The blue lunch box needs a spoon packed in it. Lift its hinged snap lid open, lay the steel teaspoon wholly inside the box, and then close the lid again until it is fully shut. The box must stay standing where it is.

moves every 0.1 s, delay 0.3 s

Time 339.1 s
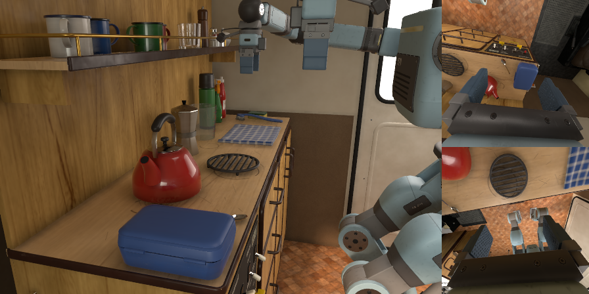C517 R521528533500600500526500597094e576496616 L542516414500600500474500404094e612488346

hold
L496504499499500501500
L491511498498501502481
L482522496495501504500
L472533494492502506500
L467540494489503507500e484472512
L466542495488503507500e477463519
L466541497487503506500
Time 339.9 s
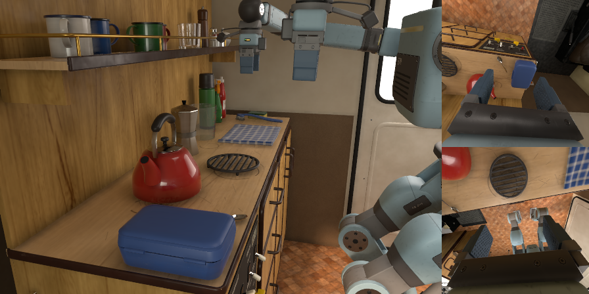C517 R521528533500600500526500597094e576496616 L534525413494600493472491404075e609486347

L467541499486504505500
L467542502485505504500
L467544505484506503500
L467544508482506503500
L468544511482506503500
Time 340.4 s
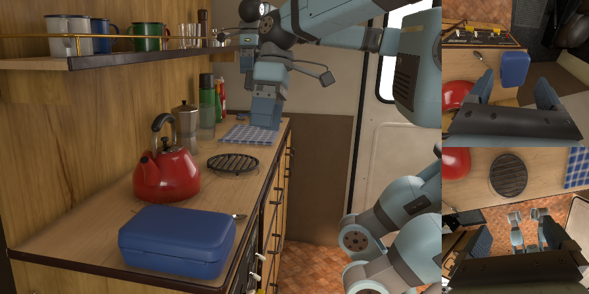C517 R521528533500600500526500597094e576496616 L515549411484593468468464412075e590467362

L470543514482507503500
L472541515482507503500
L477534515484507503500e459522545
L484524513489505503500e474523526
L491514507494503502500e486517513
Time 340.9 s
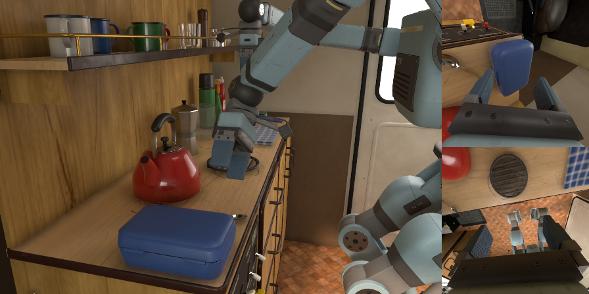C517 R521528533500600500526500597094e576496616 L498572417475576441461436434075e558466392

L496505503e494508505
Le499502500
L500500500
hold
hold
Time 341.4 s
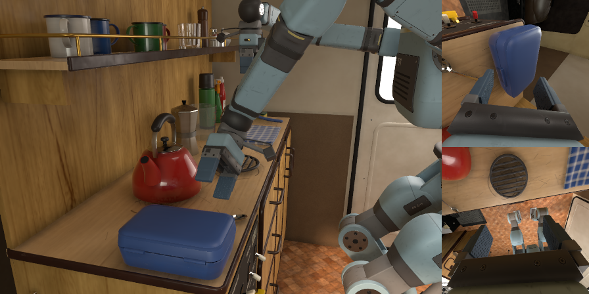C517 R521528533500600500526500597094e576496616 L494579420470569434459428444075e550473400

L500500500499500500500
R500501500 L500499500
R500503500e500503500 Le502501498
R500506500e500506500
R500508500e500508500 Le504503497
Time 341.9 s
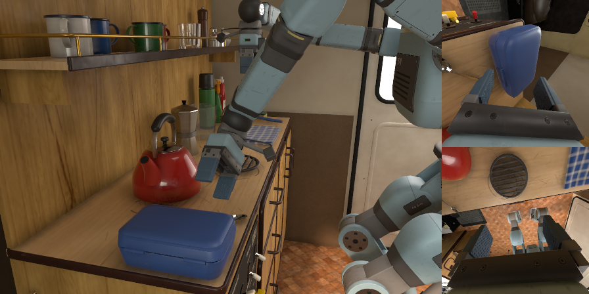C517 R521528533500600500526500597094e576496616 L494580420470568433459428444075e550473400

R500509500e500510500 L500499500e505503497
R500511500e500512500 Le505504496
R500513500e500513500 Le506505496
R500516500e500515500 Le507506495
R500517500e500517500 Le508508495
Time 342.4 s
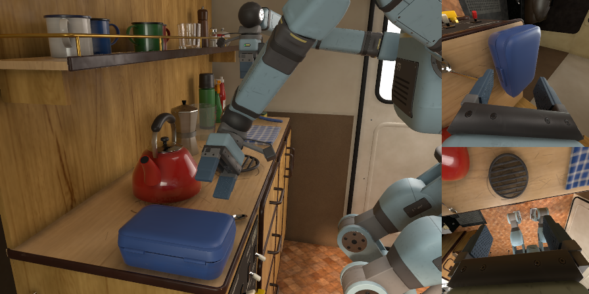C517 R521533533500600500526500597094e576501616 L494579420470568433459428444075e552475398

R500518500e500519500 Le508508495
R500519500e500520500 L500499500e508509495
R500520500e500520500 Le509509495
R500521500e500521500 Le509510495
R500522500e500521500 Le509510495
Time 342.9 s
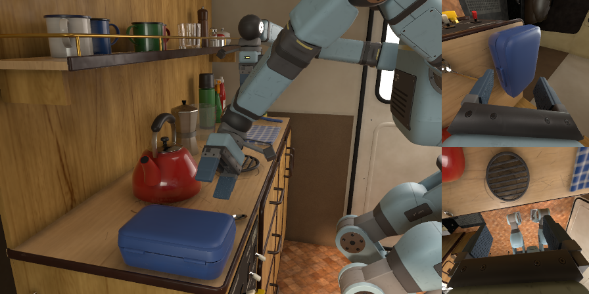C517 R521543533500600500526500597094e576511616 L494579420470568433459428444075e556480396

R500522500e500521500 Le509510496
R500522500e500522500 Le509511496
R500521500e500521500 L500500500e509512496
R500520500e500521500 Le509512496
R500519500e500520500 Le509512496
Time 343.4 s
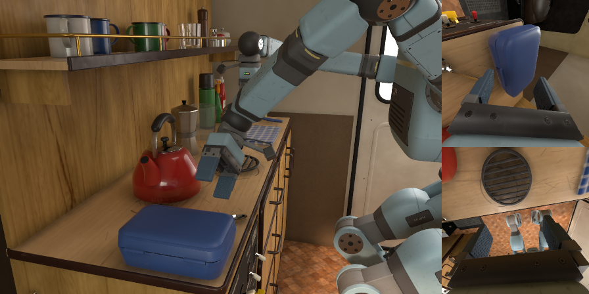C517 R521555533500600500526500597094e576523616 L494579420470568433459428444075e561486393

R500519500e500520500 Le509512496
R500518500e500518500 Le508511497
R500516500e500516500 Le506509498
R500514500e500514500 Le505508498
R500512500e500512500 L500501500e505508498
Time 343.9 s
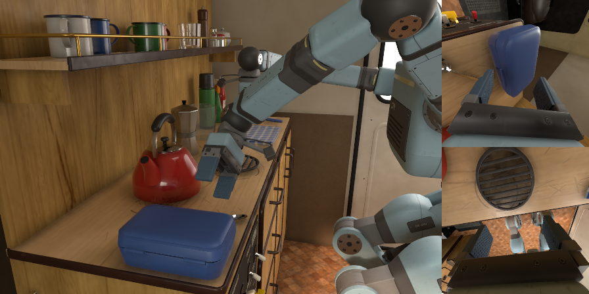C517 R521566533500600500526500597094e576534616 L494579420470568433459428444075e566492391

R500510500e500510500 Le504507499
R500508500e500508500
R500506500e500506500
R500504500
hold
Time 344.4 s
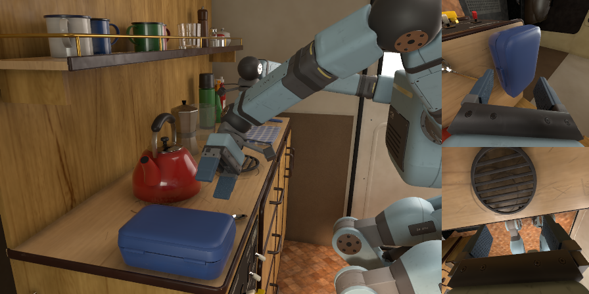C517 R521572533500600500526500597094e576540616 L494579420470568433459428444075e568496391

hold
hold
L499502498500499498519e498505498
L498504496500497495500e495511496
L496507493500494492500e492515496
L495509490500492489500e489514501
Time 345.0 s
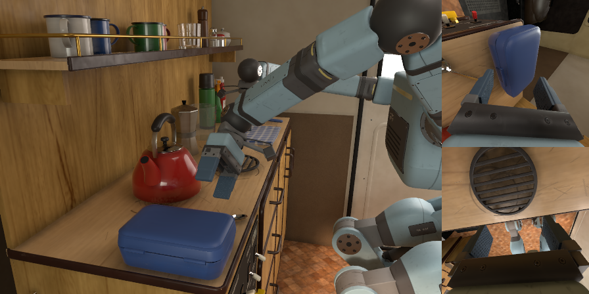C517 R521573533500600500526500597094e576541616 L494579420470568433459428444075e568498390

L494510489500491487500
L493510489500491486500
L493510489500491485500
L494510488500491485500
L494510489500491487500
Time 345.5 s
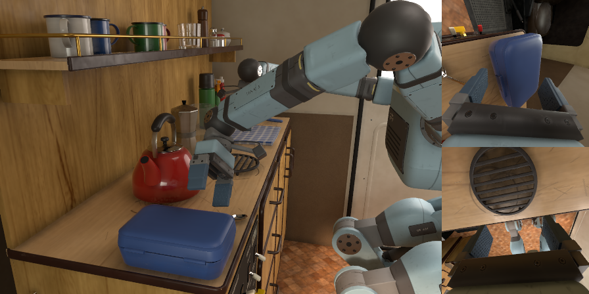C517 R521573533500600500526500597094e576541616 L491584415493572431453437438094e562504392

L495510491500492489500
L496510494500495493500
L498510496500498496500
L499509497
L500507499500500500460
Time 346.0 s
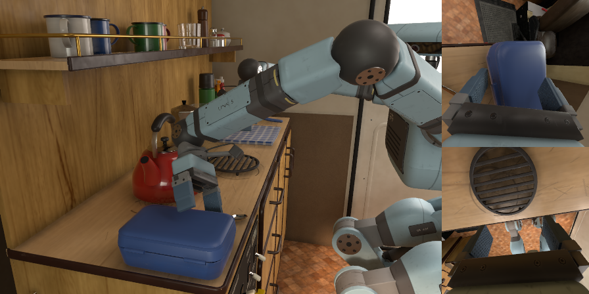C517 R521573533500600500526500597094e576541616 L488589410522571433450449430094e555511398

L500506500500500500460
L500506499500500500460
L501509498501500499460
L500513496503500497460
L500515496503500496460
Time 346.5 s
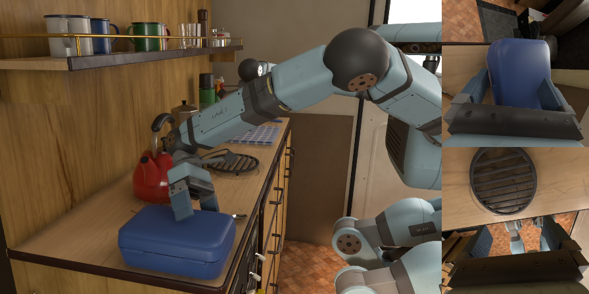C517 R521573533500600500526500597094e576541616 L488591410524569432450448430073e553512399

L501519493503500496460
L502523495
hold
hold
hold
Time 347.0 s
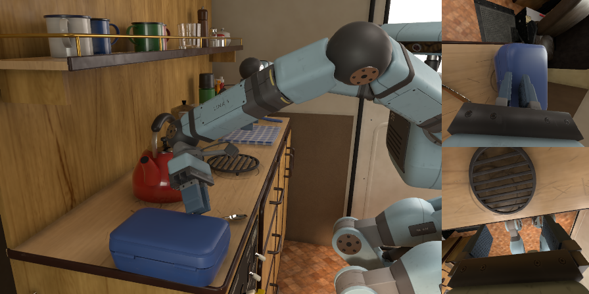C517 R522573534499600500526500597094e576541616 L487587411522569431452446431007e554510399

hold
hold
L501518492
L500512494501500498500
L500493503500500501500
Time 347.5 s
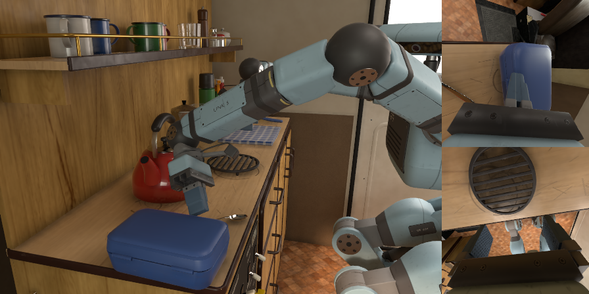C517 R521573534500600500526500597094e576541616 L487589411523570432451448430000e554511399

L501486506
L500489504500500501500
L499490503500500501500
L500487504499500501500
L501487504
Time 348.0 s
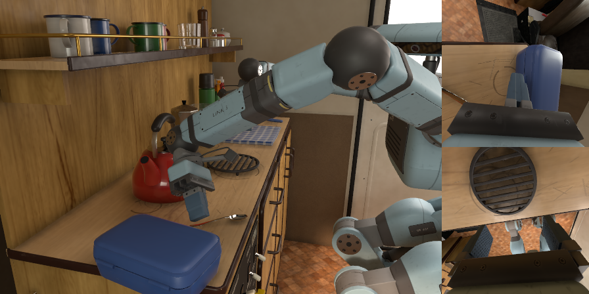C517 R521573533500600500526500597094e576541616 L488590410524570432450449430000e554511399

L501491503
L500495501
hold
hold
L500500500
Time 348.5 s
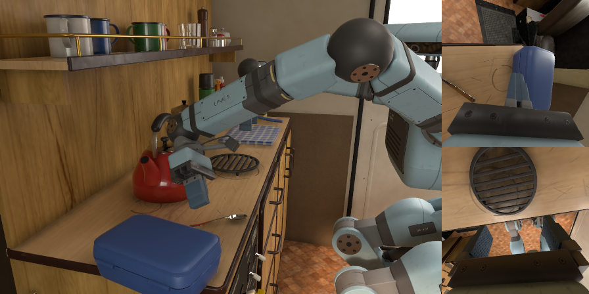C517 R521573533500600500526500597094e576541616 L488584412523570432451448430000e555508399

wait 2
L500497500501503500500
L499492500503506499540
L499486499505509497540
L497483497507513496540
L493485491509517495540
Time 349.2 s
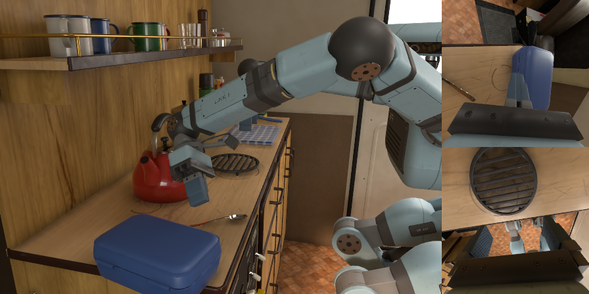C517 R521573533500600500526500597094e576541616 L487583412521570432449449431000e557507398

L489490485510520494540
L486496480511521494540
L484498477511521494526
L483499475511521494500
L483500475511522495500
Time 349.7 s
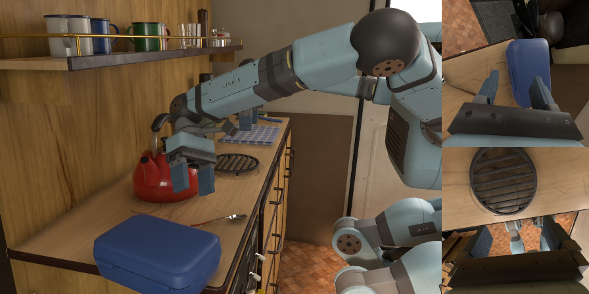C517 R521573533500600500526500597094e576541616 L484575407508579440425465444079e564506388

L483500475511523495500
L483499475511522494500
L483501474512522494500
L482503473512523494500
L482504471511523494500
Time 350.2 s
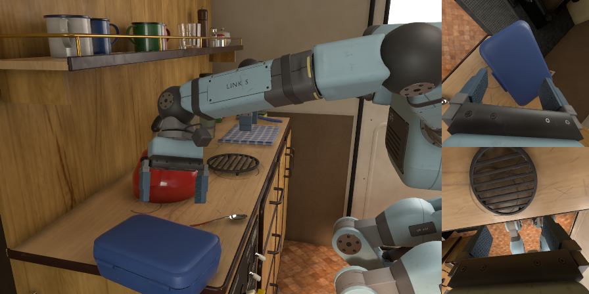C517 R521573533500600500526500597094e576541616 L475575393496591458405484474094e568513378

L482505471511522494500
L481506471511522494500
L481507471511523494500
L483507473510521495500
L485509475509519495500
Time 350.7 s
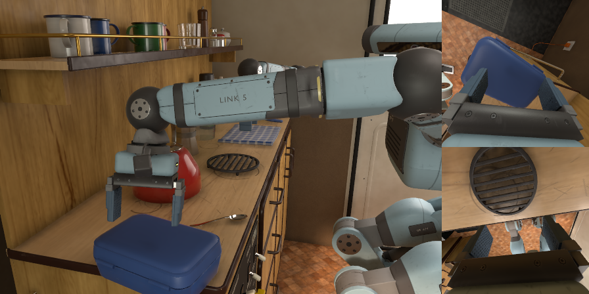C517 R521573533500600500526500597094e576541616 L465577377494598482401497514094e565522376

L490514483507514497500e480515519
L494520492504508499500e487504516
L498522497e492498511
L500524500e496497507
L501525501e495498506
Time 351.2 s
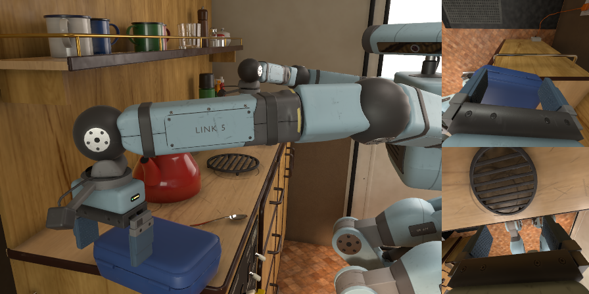C517 R521573533500600500526500597094e576541616 L457583365500600500411500546094e555531385

L501524501e494498508
L501518501e494497509
L501511501e496497507
hold
L500501500
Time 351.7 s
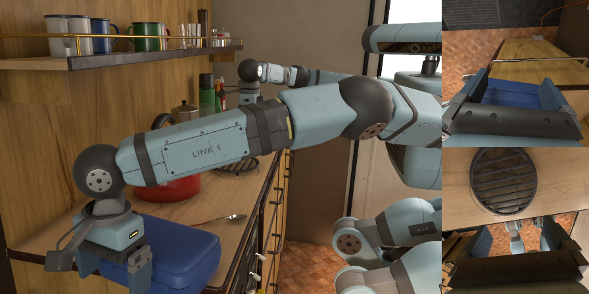C517 R521573533500600500526500597094e576541616 L457596365500600501412500547094e552529390

hold
hold
L500501501
L501503503
L503505505e503499494
L504506507e504499492
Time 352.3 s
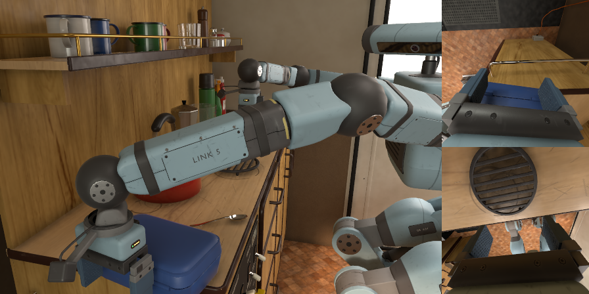C517 R521573533500600500526500597094e576541616 L457598365500600500412499547094e552529391

L505504509500499500500
L507502510500498500500
L509500509500496500500
L509500508500495500500
L509501509500496500500
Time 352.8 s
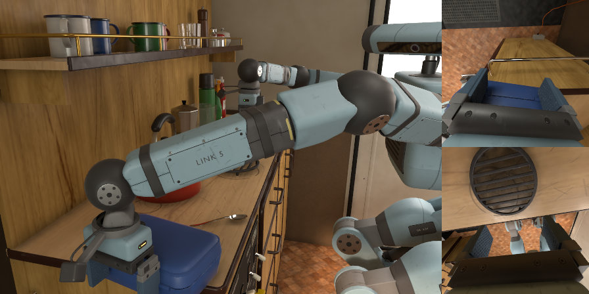C517 R521573533500600500526500597094e576541616 L460600370500600500411499545094e554526388

L509501509500496500500
L509500509500496499500
L509500509500496499500
L509500508500496500500
L508500507500496500500
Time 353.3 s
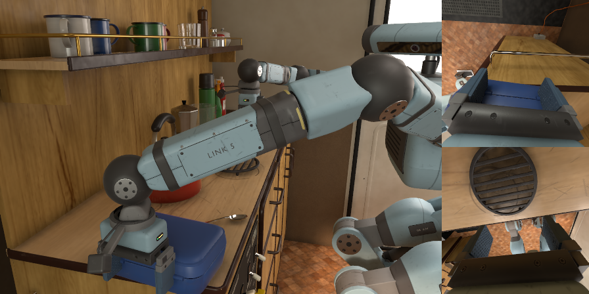C517 R521573533500600500526500597094e576541616 L465600374500600500407500538094e559521385

L508500507500496500500
L507500508500496500500
L508501508500496500500
L507500507500497500500
L505500505501498500500
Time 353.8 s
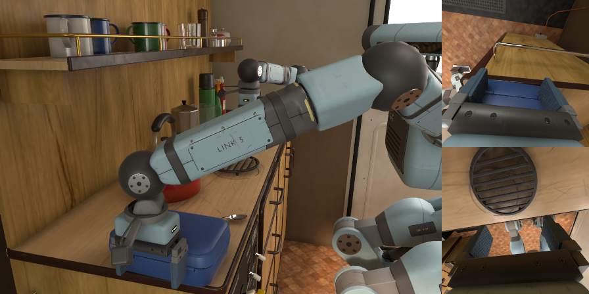C517 R521573533500600500526500597094e576541616 L469600379500600500405500531094e562516383

L503500503500498500500
hold
hold
hold
L500498498
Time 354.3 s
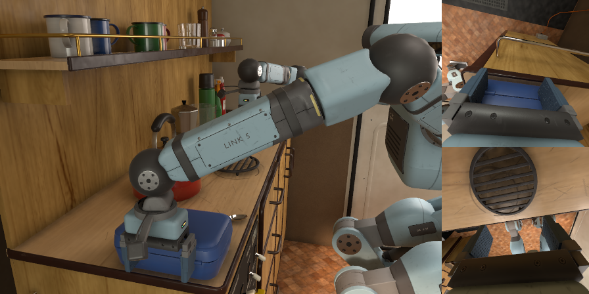C517 R521573533500600500526500597094e576541616 L472600381500600500404500526094e564514382

L499494496
L498486495500499500500e502494502
L498479495500498500500e503491502
L499471497500496500500e505489501
L501468500501494500500
L504472506500489500500e510489497
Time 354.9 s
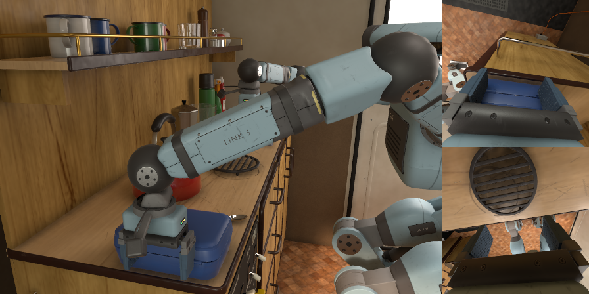C517 R521573533500600500526500597094e576541616 L471596379500600500403500526094e564512383

L507477513500482500500e510489497
L509484521500477500500e509484502
L512488526500473500500e509484502
L513490527500471499500e510487500
L514492526500470499466e509489499
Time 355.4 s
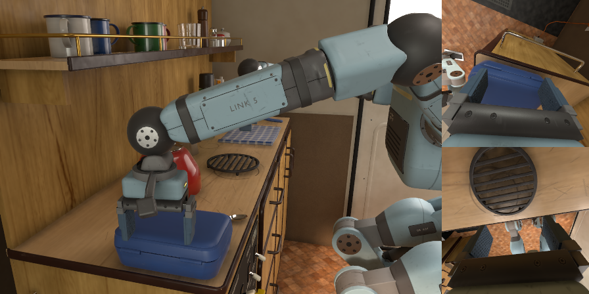C517 R521573533500600500526500597094e576541616 L473581383499600500400499503094e570505382

L515495527500470500500e510491497
L516497529501469500500e509492498
L516500528501470500500e507490502
L516502528500470500500e506493500
L517503528500470499500e505494500
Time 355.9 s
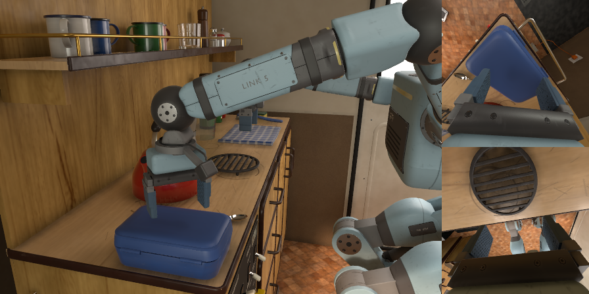C517 R521573533500600500526500597094e576541616 L481577398500600500414500449064e575499382

L517503527500471499500e505496499
L517503528500471500500e504495501
L518505529501470500500e503497500
L520508531501470500500e502495503
L522513532500471500500e500498503
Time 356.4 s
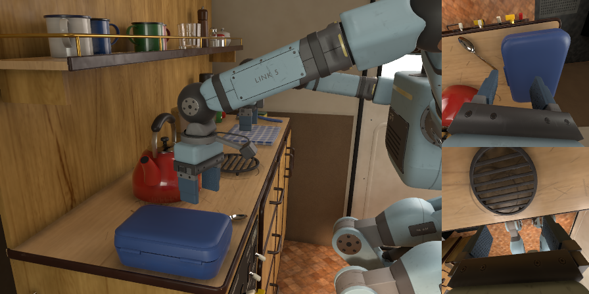C517 R521573533500600500526500597094e576541616 L490578414500600500455500411060e578495382

L522516532500472500500e497503500
L521517530501474499500e496503501
L517513522501481499500e496499504
L511508515500488500500e497501501
L505503507500494500500e499503498
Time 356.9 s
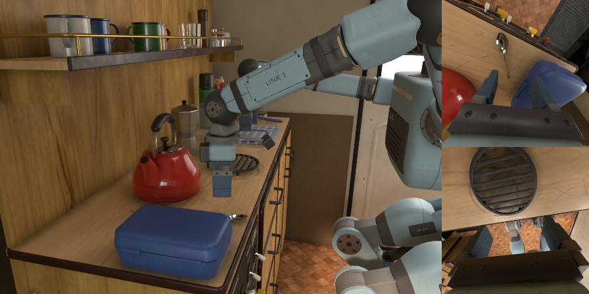C517 R521573533500600500526500597094e576541616 L501585431500600500509500400060e577494384

hold
L500500500
hold
L499501500
L496504499
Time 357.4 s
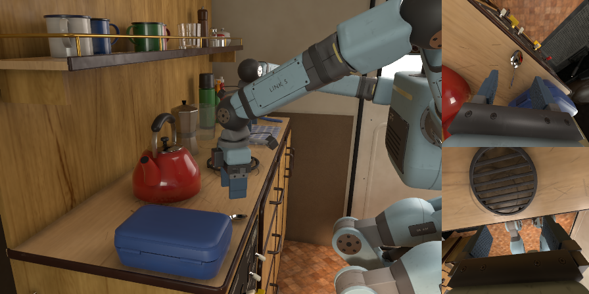C517 R521573533500600500526500597094e576541616 L505588437500600500525500403060e576495384

L493508498500500500464
L488514497
L484520496
L483523495
L485523496
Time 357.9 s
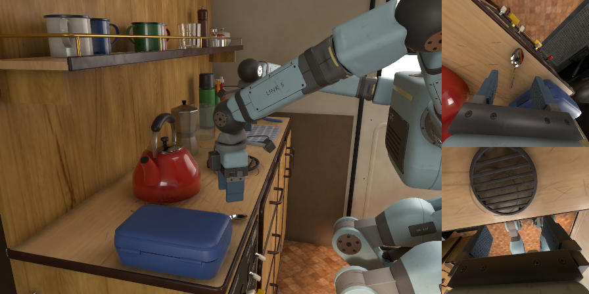C517 R521573533500600500526500597094e576541616 L502591436500600500525500403048e573497385

L491521497
L496518499
L499514500
L500511500500500500476
L500507500
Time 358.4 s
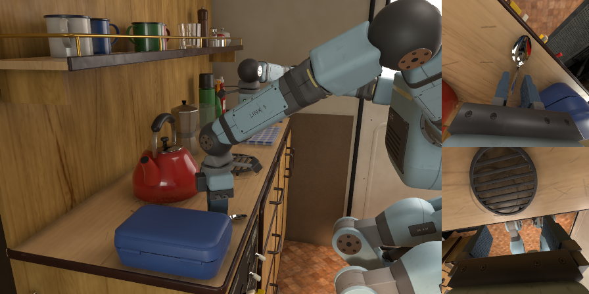C517 R521573533500600500526500597094e576541616 L496603434500600500525500403024e566503387

L500503500
L500501500
hold
hold
hold
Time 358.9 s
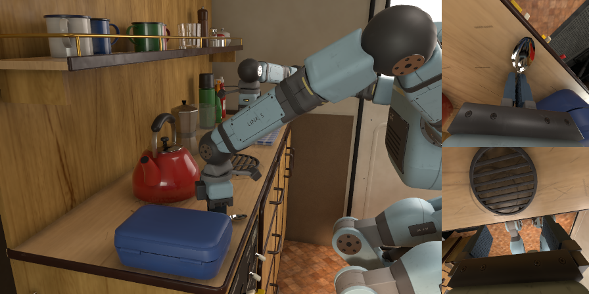C517 R521573533500600500526500597094e576541616 L496607434500600500525500403006e565505388

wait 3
L500498500
L500495500
L501487501
L502479501
L504474502
L505474502e512487498
L504480502e509489499
L502487501500500500500e506493499
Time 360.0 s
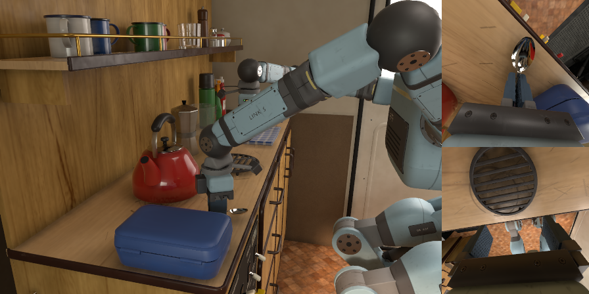C517 R521573533500600500526500597094e576541616 L496600434500600500525500403006e569501386

L501494500
hold
L500500500
hold
hold
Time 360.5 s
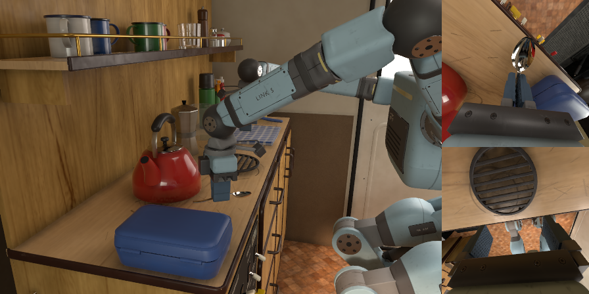C517 R521573533500600500526500597094e576541616 L498592435500600500525500403006e571498386

R500501497497500501500 L500499501500504500500
R500501493494501503460 L501499502501509501500
R500502487490502504460 L502498504501516501500
R500503482485502506460 L502497505502523501500
R500504479483502507460 L502497505502526501500
R500503478482503507478 L502497506502528502500
R500503478482503507500 L503496506503528502500
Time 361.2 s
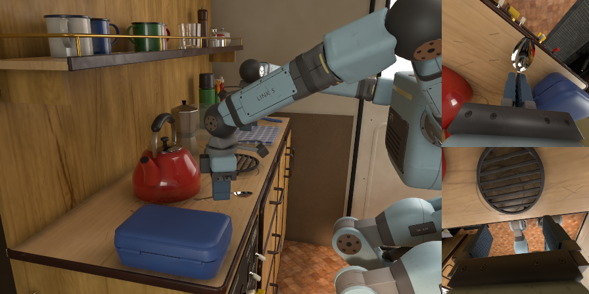C517 R521574529495599488527513595073e576545618 L499591436499600502506502400006e572500383

R500503479482502508500 L503496506502528502500
R500502479482502508500 L503496506502528502500
R500502479482503507500 L503497506502529501500
R500502479482503507500 L503497506502529501500
R500502479482502508500 L503497506502529502500
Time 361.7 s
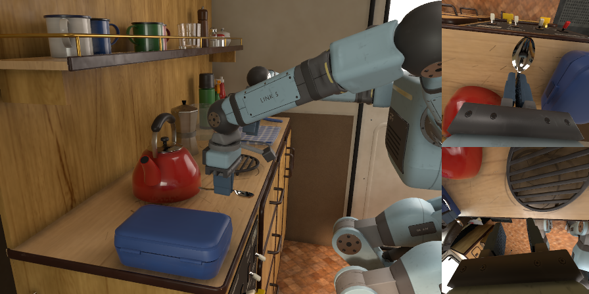C517 R521576517481588456527548584040e577558623 L500589439498600506454505411006e573506378

R499503477483502508500 L503498506503528502500
R498504474483502507500 L503500506503528502500
R496505469484502506500 L503501505502528502500
R494507465484503507500 L503501505502528501500
R493508462484502507500 L503500506502528501500
